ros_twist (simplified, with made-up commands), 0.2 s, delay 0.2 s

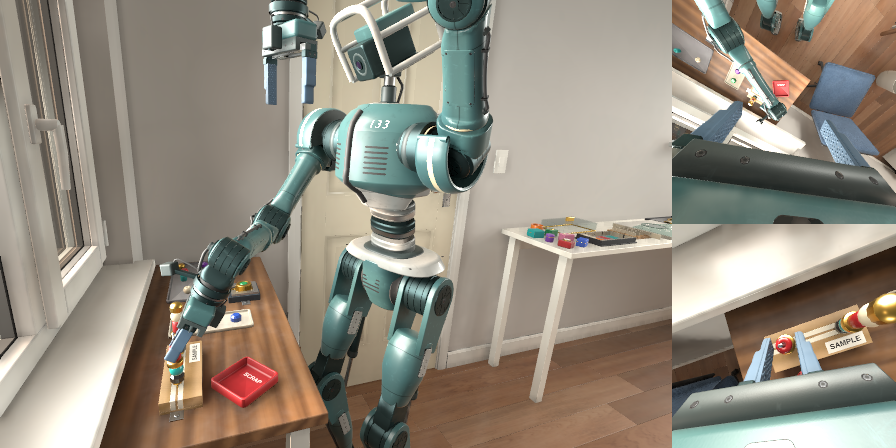R 574 -9 867, 45 -23 -86, -48 -88 -1, 31. L 351 36 1335, 0 0 -100, 0 100 0, 110. Base. Camera 751 637 1287, -64 -72 -26, -75 65 4

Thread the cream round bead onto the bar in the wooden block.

right_twist: {linear: {x: -0.094, y: 0.043, z: 0.094}, angular: {x: 0.00, y: 0.00, z: 0.00}}
right_gripper: {position: 0.037}
left_twist: {linear: {x: 0.000, y: 0.000, z: 0.000}, angular: {x: 0.00, y: 0.00, z: 0.00}}
left_gripper: {position: 0.110}
cmd_vel: {linear: {x: 0.000, y: 0.000}, angular: {z: 0.00}}
